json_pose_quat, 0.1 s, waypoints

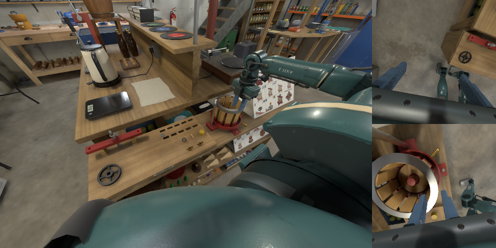R 342 -529 173, 0 1 -100, -99 10 0, 30. L 482 332 409, 0 0 -100, 0 -100 0, 110. Base. Head -35 46. Camera 95 -46 549, 56 -40 -72, -58 -82 0
{"right": {"position": [0.342, -0.529, 0.173], "rotation": [0.004, -0.670, 0.742, 0.002], "gripper": 0.030}, "left": {"position": [0.482, 0.332, 0.409], "rotation": [0.000, 1.000, 0.001, 0.000], "gripper": 0.110}, "base": [0.000, 0.000, 0.000], "head": [-0.614, 0.808]}

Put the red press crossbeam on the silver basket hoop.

{"right": {"position": [0.370, -0.435, 0.190], "rotation": [0.003, -0.670, 0.742, -0.002], "gripper": 0.026}, "left": {"position": [0.482, 0.332, 0.408]}, "head": [-0.604, 0.807]}
